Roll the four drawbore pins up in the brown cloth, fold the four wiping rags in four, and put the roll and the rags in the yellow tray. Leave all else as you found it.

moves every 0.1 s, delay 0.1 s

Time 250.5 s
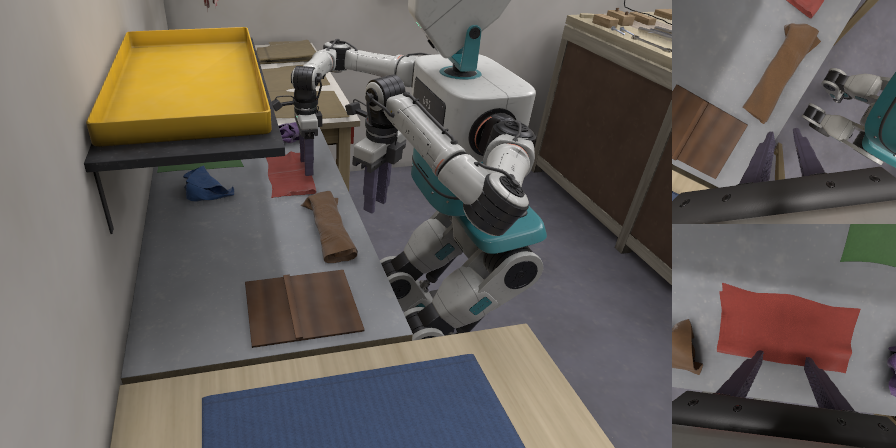C534 R480687597500600500479500598076e500625669 L523657500498600509561494579034e568618440

R499508499
hold
R500501499500500500497
R500501500500500500496
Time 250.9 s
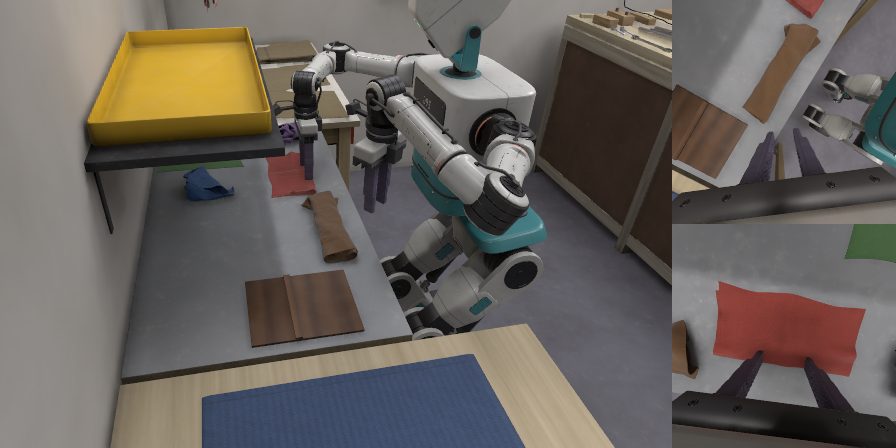C534 R479689597500600500479500598073e500626669 L523657500498600509561494579034e568618440

hold
R500501500500500500493
hold
hold
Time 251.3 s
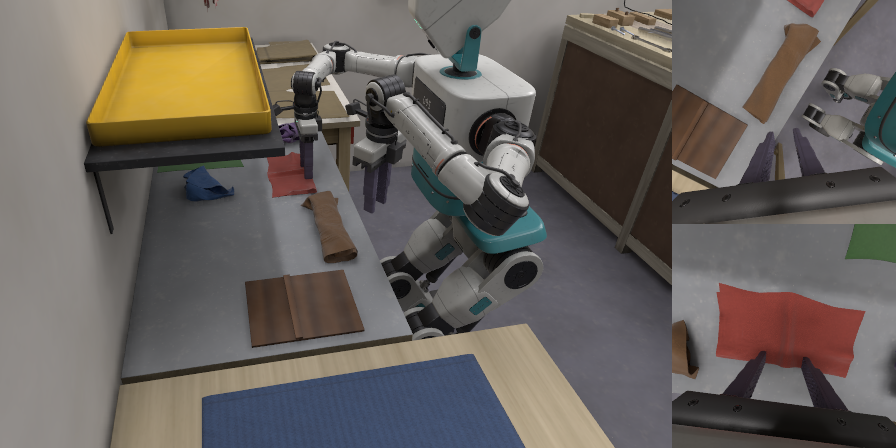C534 R479689597500600500479500598065e500626669 L523657500498600509561494579034e568618440

hold
R500501500500500500492
hold
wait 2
R500501500500500499492
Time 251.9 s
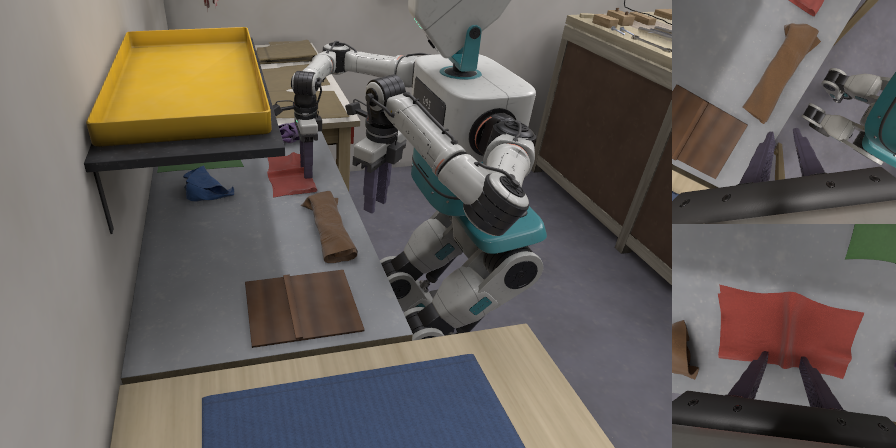C534 R479689597499600500479500598057e500626669 L523657500498600509561494579034e568618440

hold
R500501501500500500500
hold
hold
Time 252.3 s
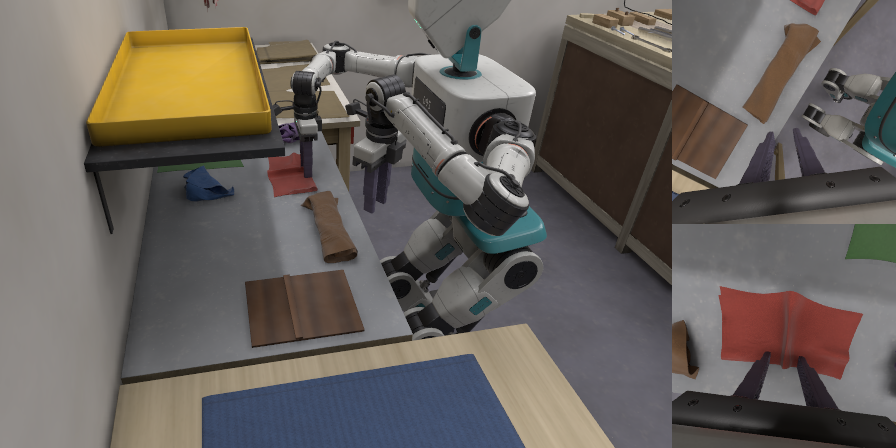C534 R479689597500600500479500598049e500626669 L523657500498600509561494579034e568618440

R500501500500500500492
hold
hold
hold
R501501500500500500492
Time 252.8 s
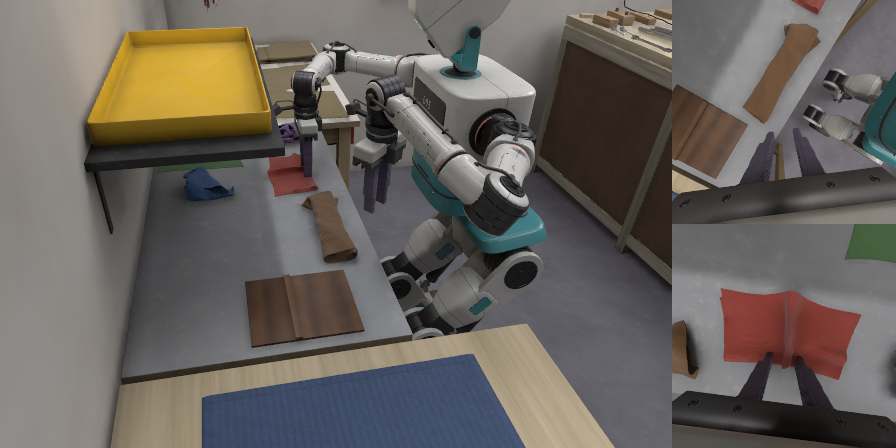C534 R479689597500600500479500598042e500626669 L523657500498600509561494579034e568618440

hold
hold
R500501501500500499492
hold
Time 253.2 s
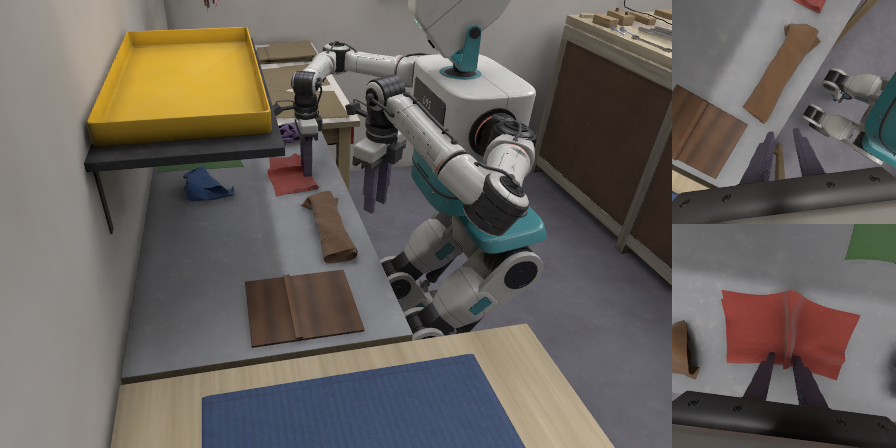C534 R479689596499600500479500598027e500626669 L523657500498600509561494579034e568618440

R500502501
hold
R500502501501500500492
hold
hold
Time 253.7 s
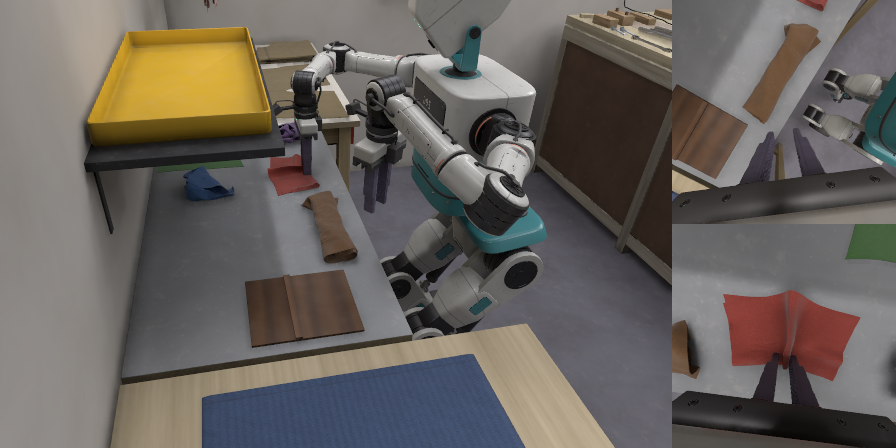C534 R479689597500600500479500598019e500626669 L523657500498600509561494579034e568618440

hold
R500502501500500500492
hold
hold
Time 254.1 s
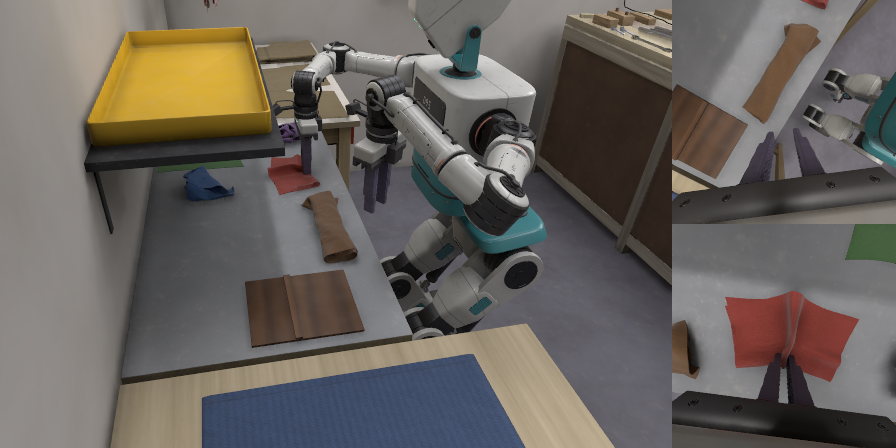C534 R479689596499600500478500598011e500626669 L523657500498600509561494579034e568618440

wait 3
R500499501501500499508
R500496500501500500518
R498494499500500501500
R496493499499500502530
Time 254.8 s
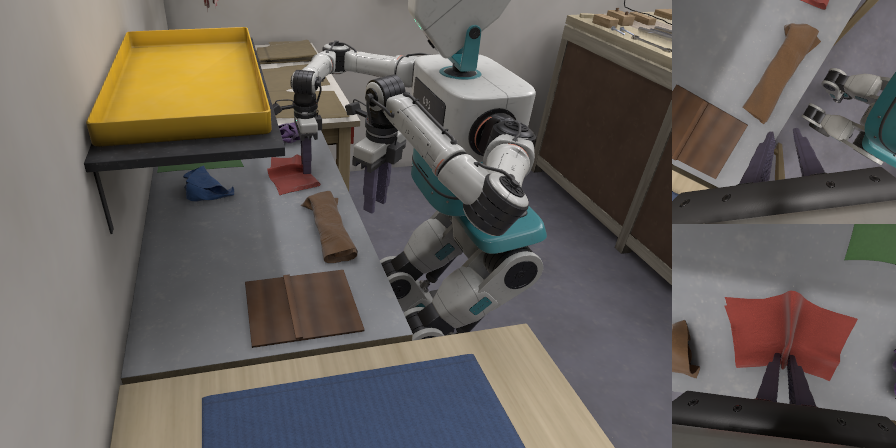C534 R479688597499600500478500598025e500626669 L523657500498600509561494579034e568618440

R492494499499500503500
R488496497499500504503e499493497
R484499496499500504500e498495496
R483500496499500504500
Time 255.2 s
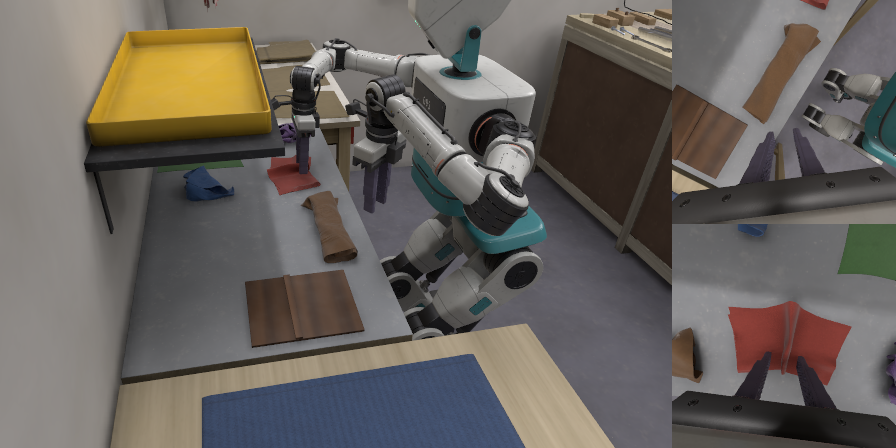C534 R475686596495600499478500598047e500624668 L523657500498600509561494579034e568618440

R483502496499500504500
R484502497499500504500
R489503498500500503500
R494504499500500502495
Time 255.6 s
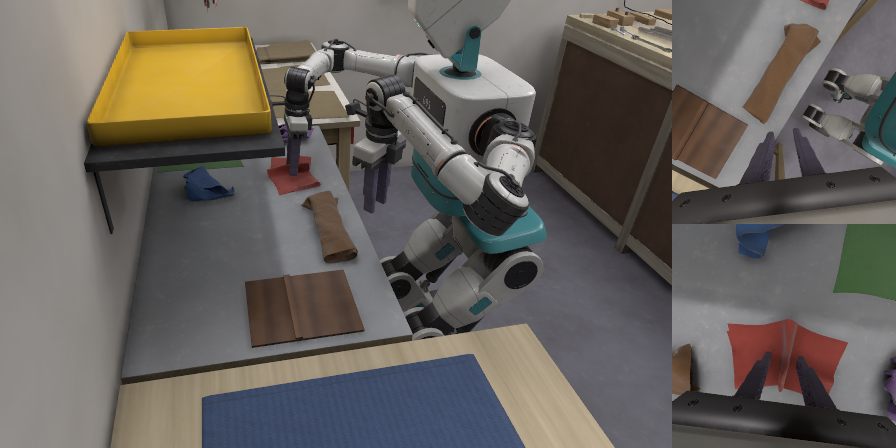C534 R468686594489599498478500598047e499624667 L523657500498600509561494579034e568618440

R497504499
hold
R499501500
R500501500500500500492
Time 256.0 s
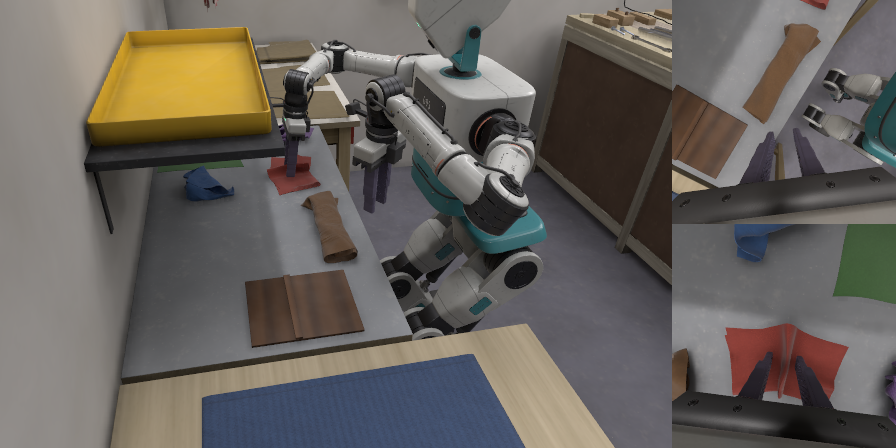C534 R467688594488599498478500598042e499625666 L523657500498600509561494579034e568618440

hold
R500500500500500500491
hold
R500500500500500500492
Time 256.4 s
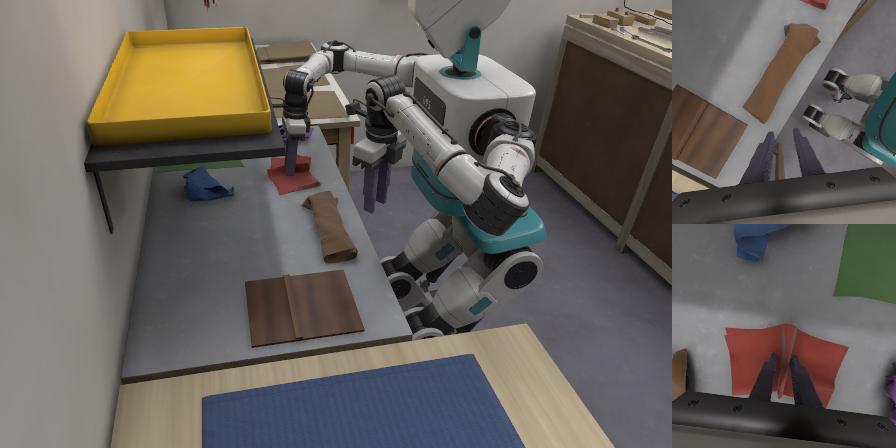C534 R467688594488599498478500598025e499625666 L523657500498600509561494579034e568618440

hold
R500500500500500500492
hold
hold
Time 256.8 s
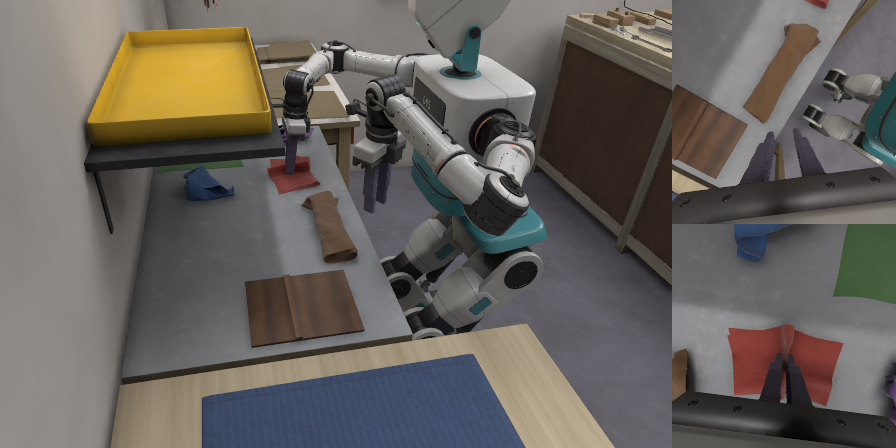C534 R467688594488599498478500598008e499625666 L523657500498600509561494579034e568618440

hold
R500500500500500500495
hold
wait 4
R500495500
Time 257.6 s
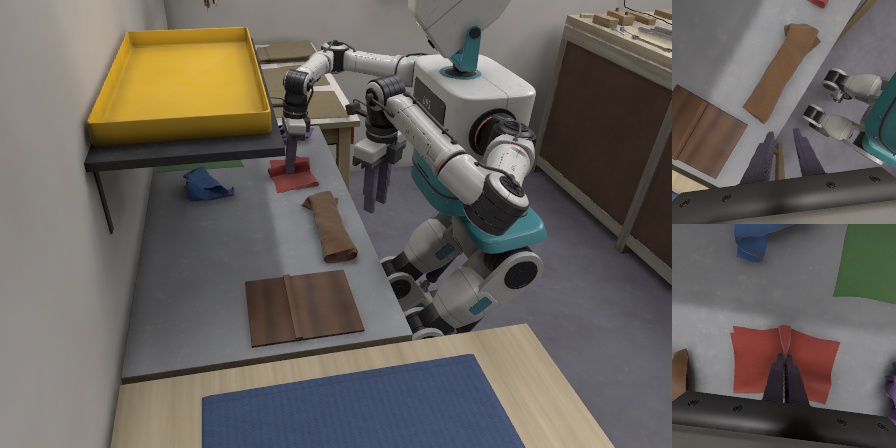C534 R467688594488599498478500598004e499625666 L523657500498600509561494579034e568618440

R500489500500500501500
R499483499
R499478498
R499476498500500501500
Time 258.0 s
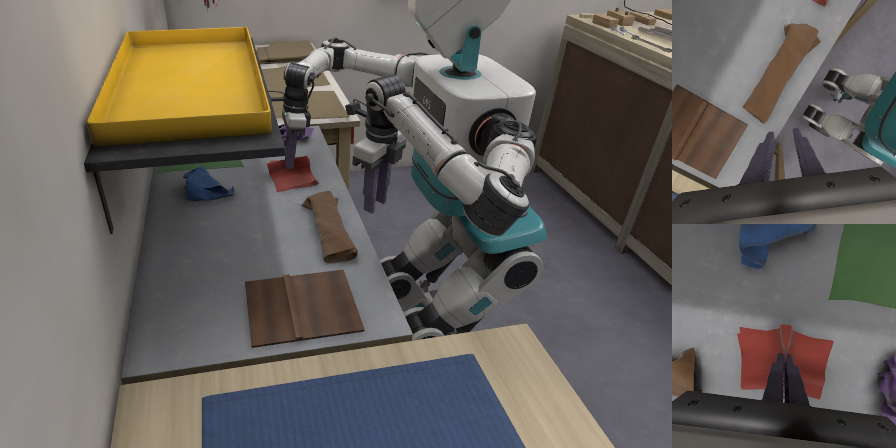C534 R467682594487599497478500598004e499623666 L523657500498600509561494579034e568618440

R497474497499500501500
R496471493498500502500
R493468487496501503500
R492468480496501504500
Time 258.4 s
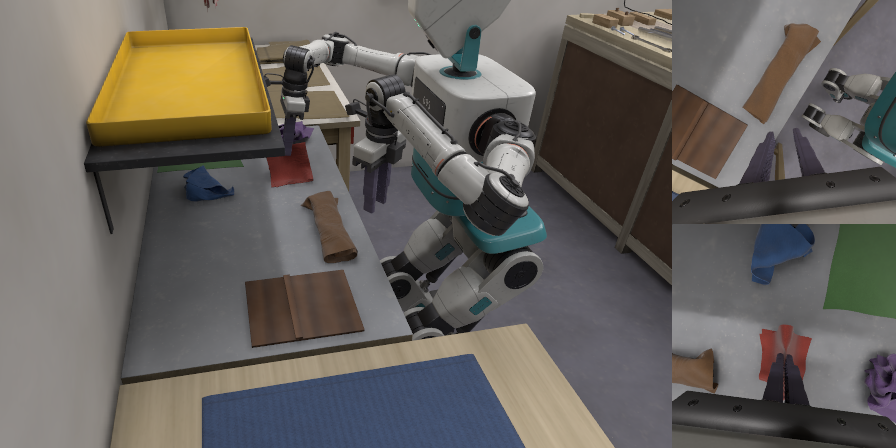C534 R465670591485599495479501598004e498619665 L523657500498600509561494579034e568618440

R491471475495500504500
R492480473494500503500
R495490471493500502500
R497497467493500501500
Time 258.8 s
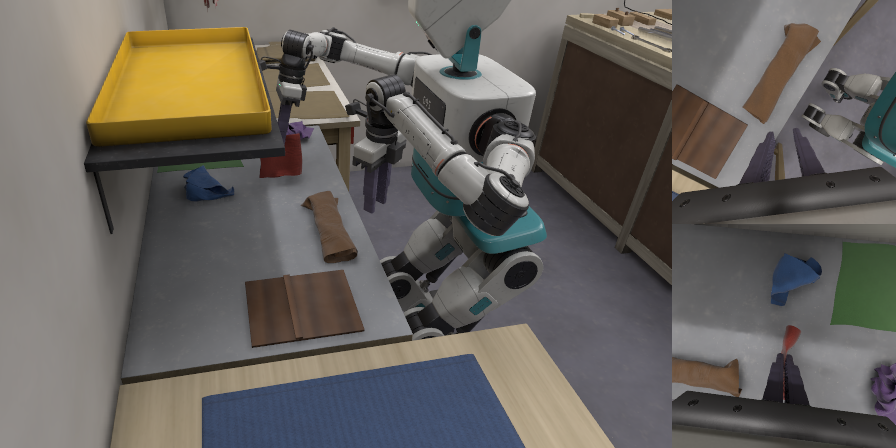C534 R462659580480597487479508597004e496614659 L523657500498600509561494579034e568618440

R499499463492500500500
R500499460491500500500
R501499458491501500500e495500482
R502499456491501500500
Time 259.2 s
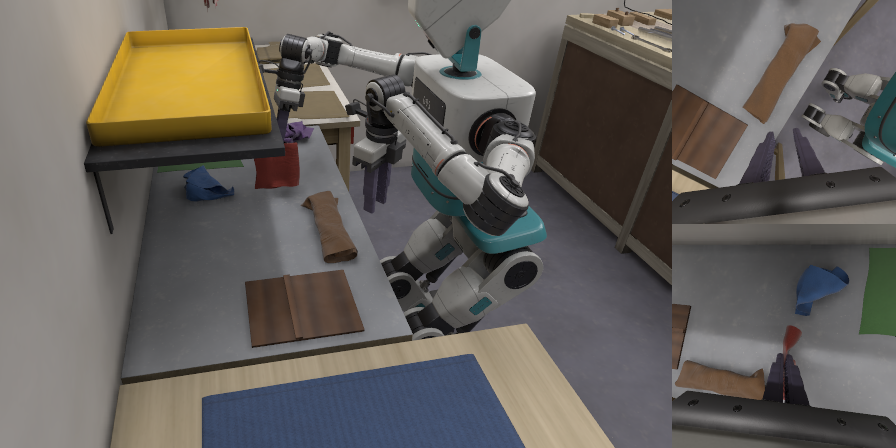C534 R461659566480595478479518596004e493615651 L523657500498600509561494579034e568618440

R504498455491500500500
R505499456491500500500
R506499457492500500500
R507499459493500500500
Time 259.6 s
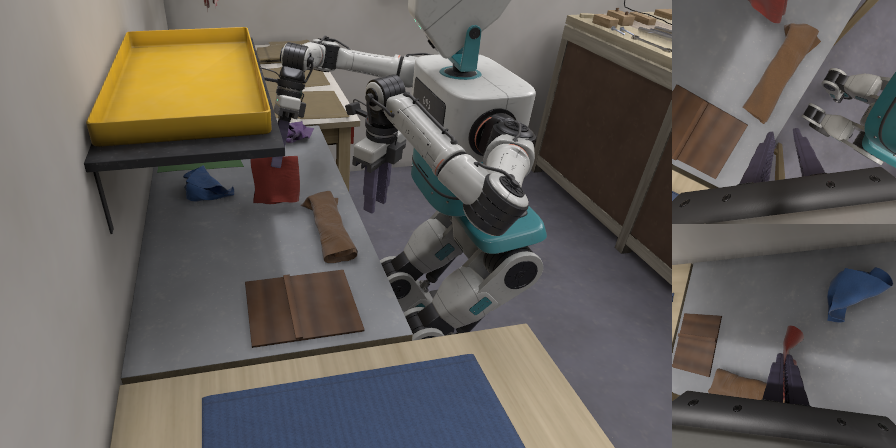C534 R463658544481592465480532593004e491616640 L523657500498600509561494579034e568618440

R508500460494500499500
R508500461494500499500
R508500461495500499500
R508501461495499499500
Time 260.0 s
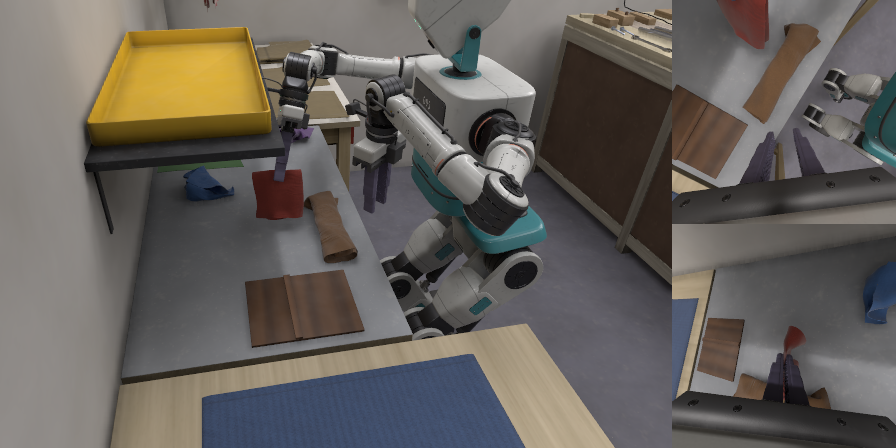C534 R467658527482589457481539590004e490617629 L523657500498600509561494579034e568618440

R509502461495499499500
R509502461494500498500
R508502461495500498500
R508502461495500499500
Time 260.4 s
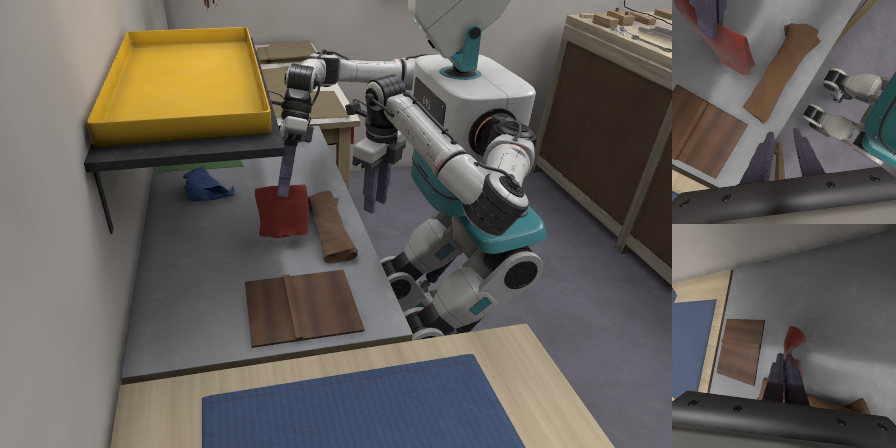C534 R471659509485586451481546587004e491618616 L523657500498600509561494579034e568618440

R509502461495500499500
R509502461494500499500
R508502462494500499500
R506502470496500499500
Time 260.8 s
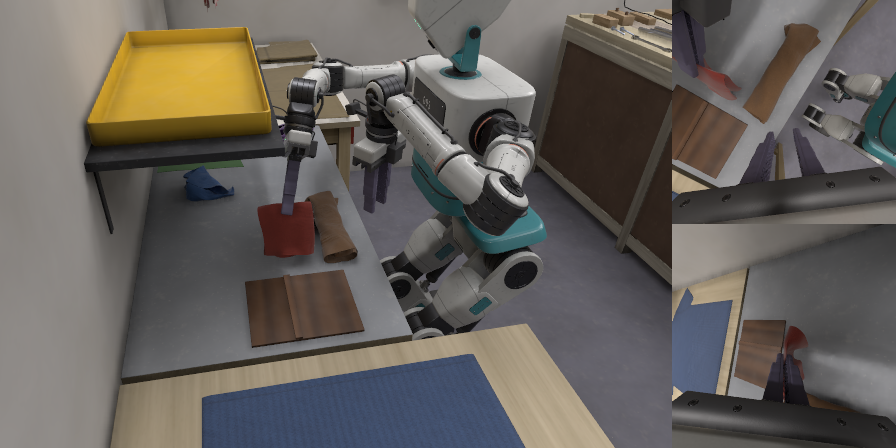C534 R474660492487582445482553583004e495620603 L523657500498600509561494579034e568618440

R504501480497500500500
R502500490498500500500
hold
hold
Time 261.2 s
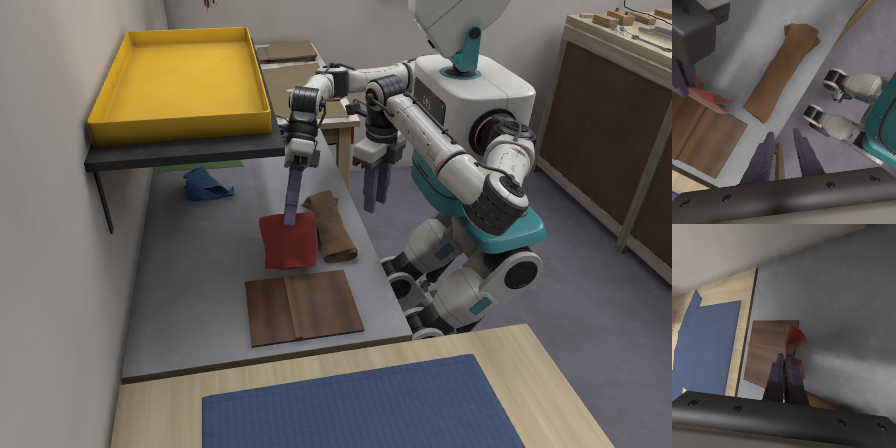C534 R476661485488581442483556581004e498621596 L523657500498600509561494579034e568618440

hold
R500500500
hold
hold
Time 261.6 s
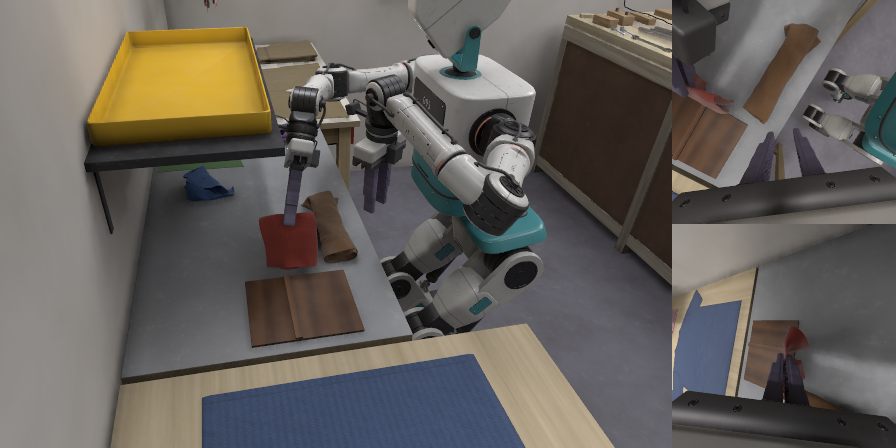C534 R476661485488581442483556581004e498621596 L523657500498600509561494579034e568618440

hold
hold
hold
R500503500499499500500
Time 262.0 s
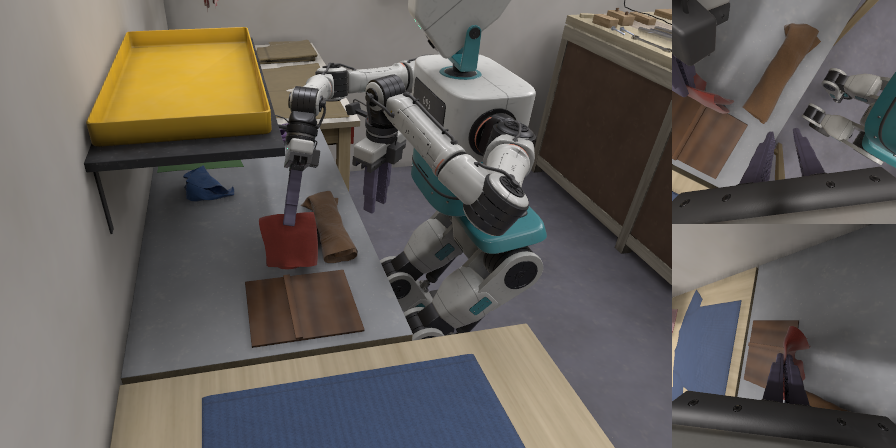C534 R476661485488581442483556581004e498621596 L523657500498600509561494579034e568618440

R500507501498499499500
R499511503498499498500
R498513504498499497500
R498512505497499497500
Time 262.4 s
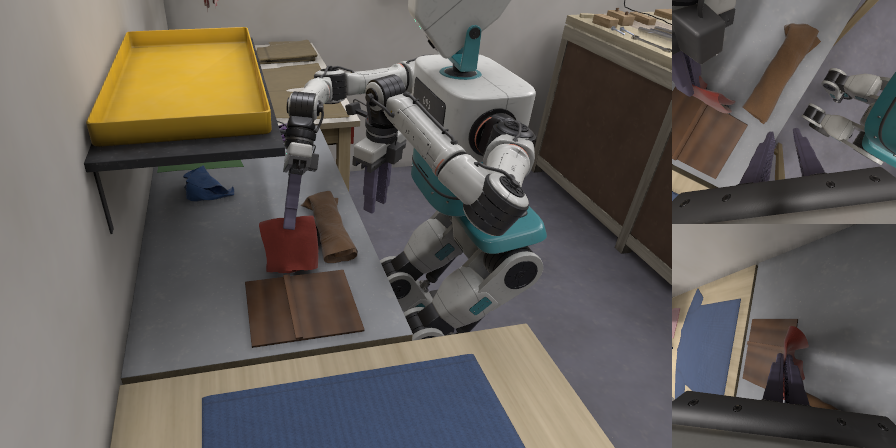C534 R476664485490579440482558580004e497624598 L523657500498600509561494579034e568618440

R498512507497499498500
R496511511497498498500
R496510514497498497500
R496509517497499497500
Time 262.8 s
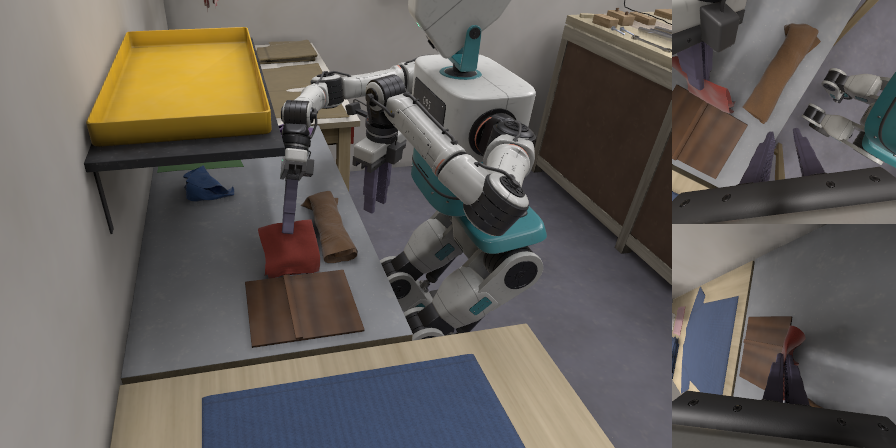C534 R474669489494577436483562577004e494629603 L523657500498600509561494579034e568618440

R496509518497499497500
R496509518497498497500
R497510517497498498500
R497511515497499499500
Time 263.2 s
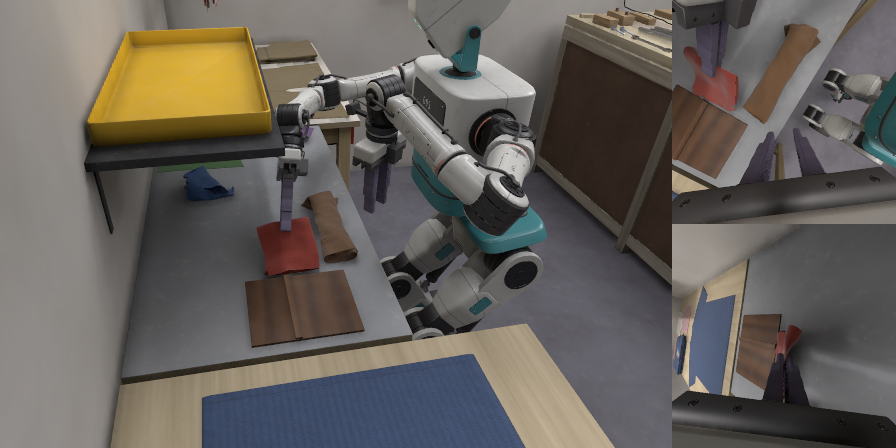C534 R473673497499574433484566573004e492635613 L523657500498600509561494579034e568618440

R497511514498499499500
R497512514499499498500
R497512514498500498500
R497512514498500499500
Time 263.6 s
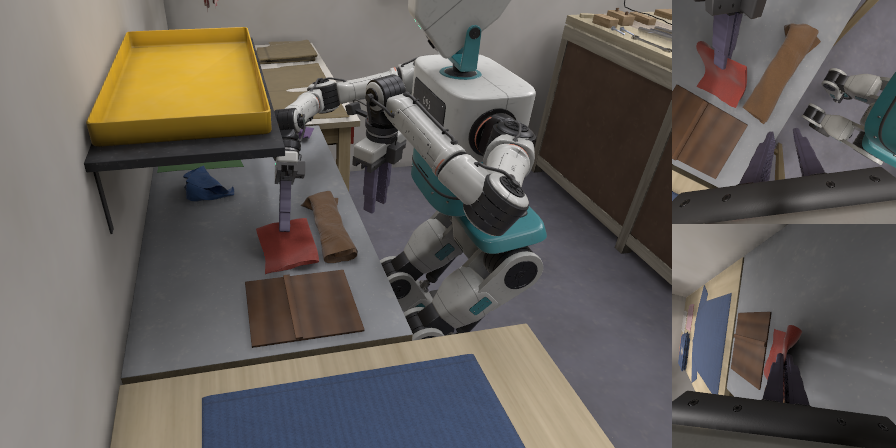C534 R472678502501572431484568571004e491640621 L523657500498600509561494579034e568618440

R497512514498499499500
R497513514
R497513513499499499500
R498510509499499499500
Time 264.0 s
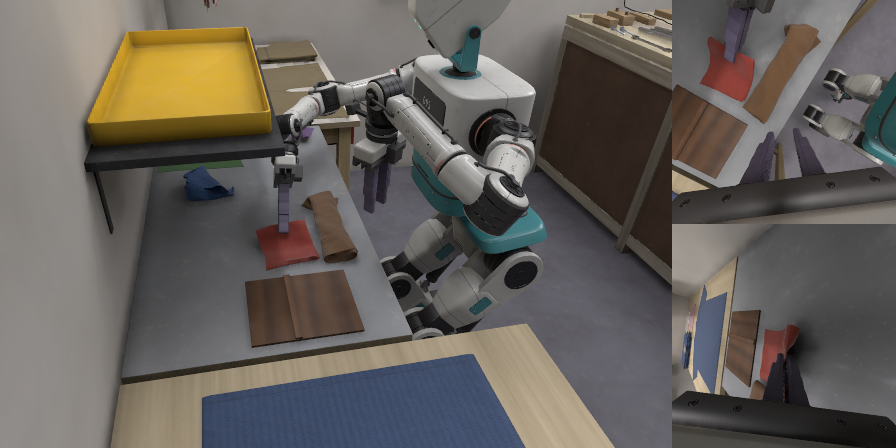C534 R470684509502570429485571569004e492645628 L523657500498600509561494579034e568618440

R498507506499500499500
R499503503
hold
hold
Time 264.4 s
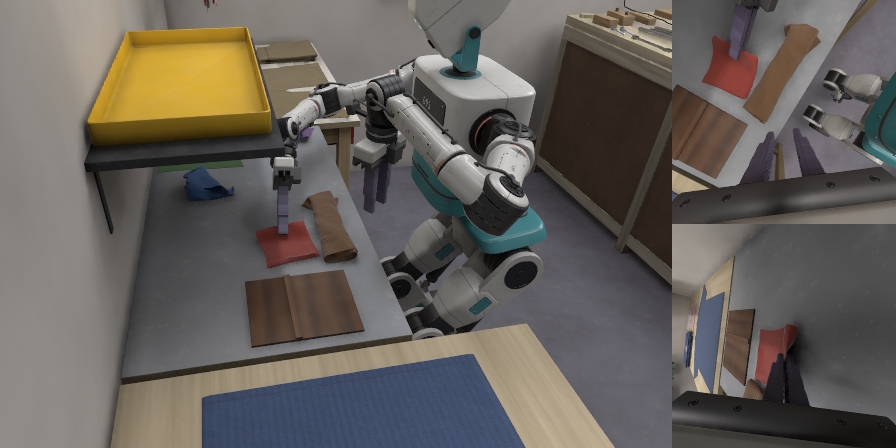C534 R470686512503569428485572568004e493647631 L523657500498600509561494579034e568618440

hold
R500500499500500500510
R501499498500500500509
R501499498
R501498498500500500514
R500498498
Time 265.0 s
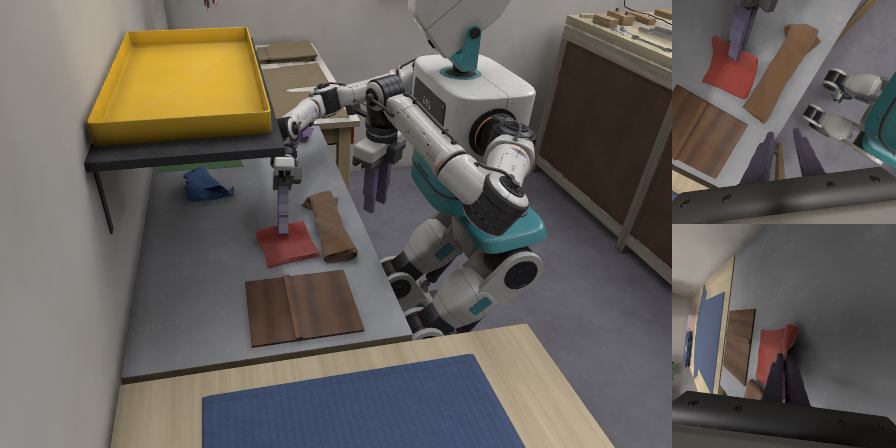C534 R470686511503569428485572568004e492647630 L523657500498600509561494579034e568618440

R500497499500500500508
hold
R499498503500500500509
R498498508501500501500
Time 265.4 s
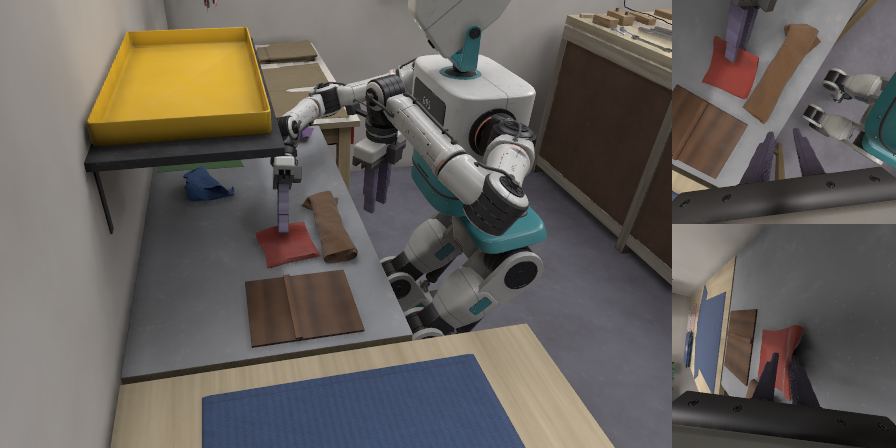C534 R470685511503569428485572568020e492646630 L523657500498600509561494579034e568618440

R497498513
R497499516502500500500
R496498518502500500503
R496496518503501502500
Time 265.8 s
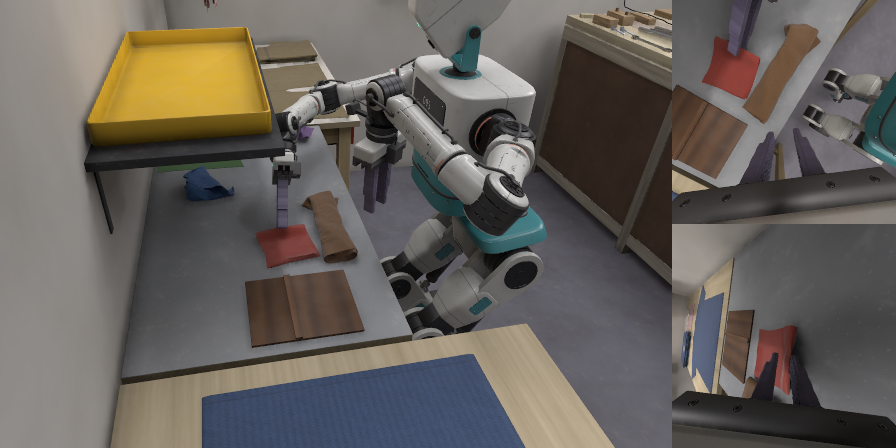C534 R469684516503571429485570570022e492645634 L523657500498600509561494579034e568618440

R496495518506501503500
R495491518508502505500
R495487517509503506503
R496487514508503505500
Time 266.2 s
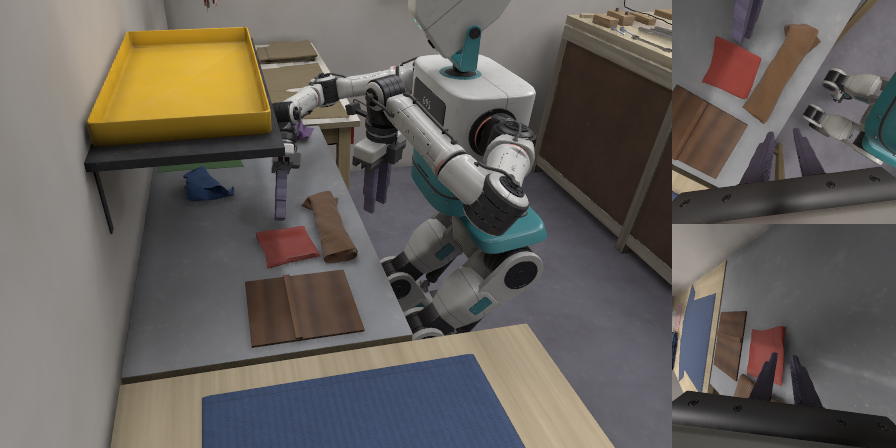C534 R467682523499575434483565574025e492641638 L523657500498600509561494579034e568618440

R498490510506502503500
R499495505
hold
R500500500500500500500
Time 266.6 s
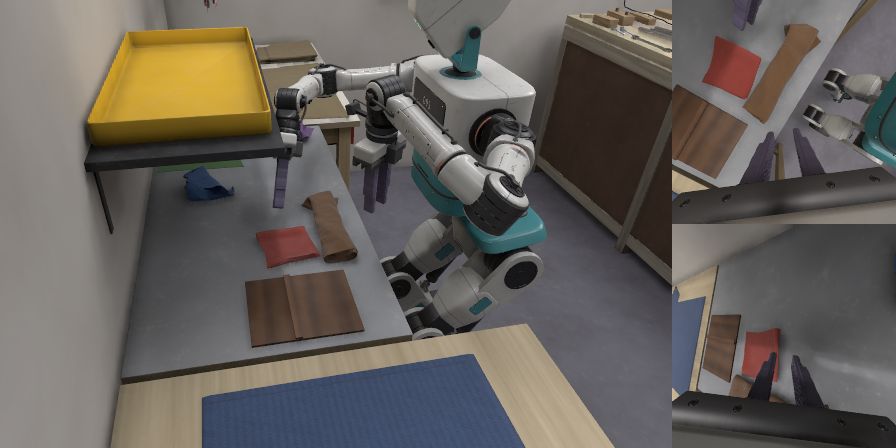C534 R465677528491581442482556581028e491635639 L523657500498600509561494579034e568618440

hold
R500499501501500501500
R498495506502501503500
R495491512504502505500
